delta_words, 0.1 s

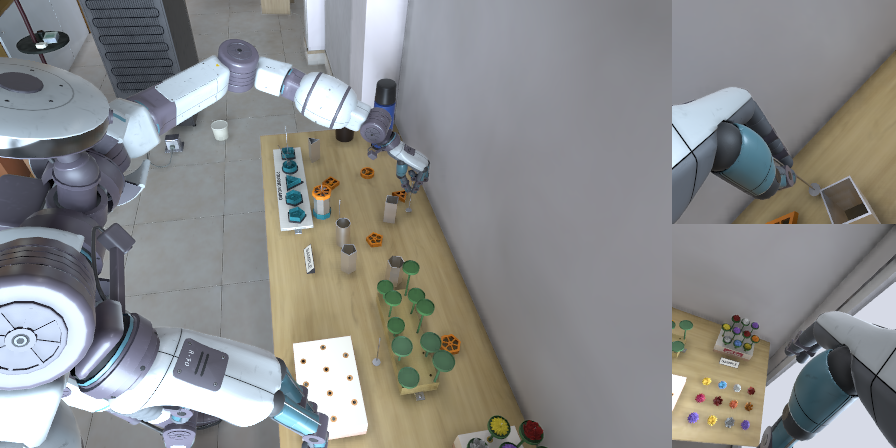R -93 485 177, 0 100 0, 99 0 -12, 119, tips 21 -14 152, 30 130 154, 6 130 155. L 256 976 1100, 10 99 -2, -97 11 20, 0, tips 21 -45 153, 25 -65 155, 9 -54 92. Base. Camera 1931, 0 72 69, 100 0 0

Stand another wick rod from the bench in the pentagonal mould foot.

R right 0t500500500i500500500 L up 16t501496498i501506498m500501496 B500500500
